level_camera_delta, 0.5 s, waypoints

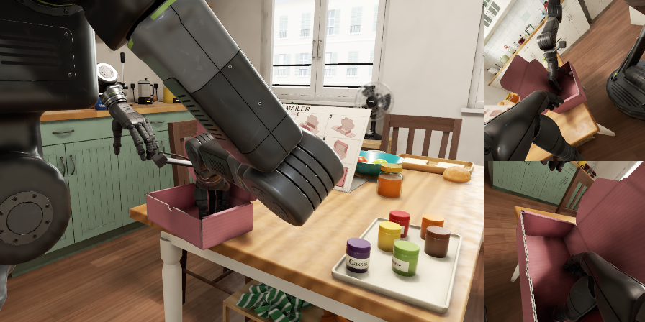R -83 331 795, 0 100 -1, 1 1 100, 75, tips 15 2 124, 21 92 125, 4 92 125, -13 93 122, -28 94 107. L -302 197 940, 4 100 6, -83 -1 56, 96, tips 15 12 123, 21 -106 124, 4 -106 125, -13 -107 122, -28 -104 102. Base. Camera 353, 0 22 97, 100 -1 0

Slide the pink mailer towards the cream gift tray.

R506509501501500501501t500500500i500500500m500501500r500500500l500500500 L499501499501500500499t500500500i500500501m501500500r500500500l499500499 B500500499
